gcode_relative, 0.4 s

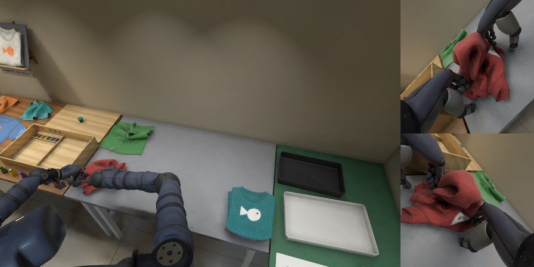R 634 20 16, 3 0 -100, 99 -11 3, 39, tips 15 20 124, 21 73 126, 4 73 125, -13 75 122, -28 77 110. L 686 175 17, 5 -5 -100, -71 70 -7, 37, tips 15 -21 124, 21 -72 125, 4 -73 125, -13 -72 122, -27 -75 109. Base. Camera -97 -257 1020, 67 -17 -72, -27 -96 -2

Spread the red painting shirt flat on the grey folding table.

T1 G91 G1 X0.0 Y0.0 Z0.0 A0.0 B-0.1 C0.0 S28.5
T1 M100 (thumb) 0.7 4.5 0.0
T1 M100 (index) -0.1 -6.3 0.0
T1 M100 (middle) 0.0 -5.7 0.0
T1 M100 (ring) 0.0 -6.2 0.0
T1 M100 (little) -0.1 -3.5 0.0
T2 G91 G1 X0.0 Y0.0 Z0.0 A0.0 B0.0 C0.0 S26.9
T2 M100 (thumb) -0.1 -4.3 0.0
T2 M100 (index) 0.0 5.3 0.0
T2 M100 (middle) 0.0 5.3 0.0
T2 M100 (ring) 0.0 5.4 0.0
T2 M100 (little) 0.0 5.3 0.0
